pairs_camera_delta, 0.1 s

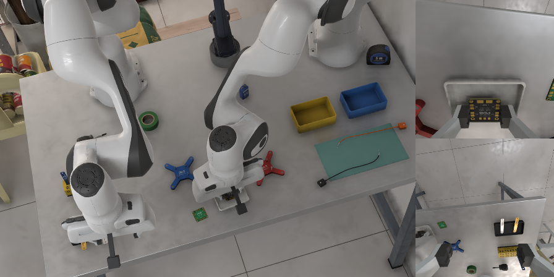R -215 234 1525, 9 54 83, -98 18 0, 80. L 62 151 1803, 9 54 83, -93 35 -12, 35. Camera 2466, -10 -54 -83

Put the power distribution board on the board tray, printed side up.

R: position x=+0 y=+0 z=+0 | L: position x=+1 y=+4 z=+4 rotation rx=-0.2 ry=-0.1 rz=+0.1 grip=-11
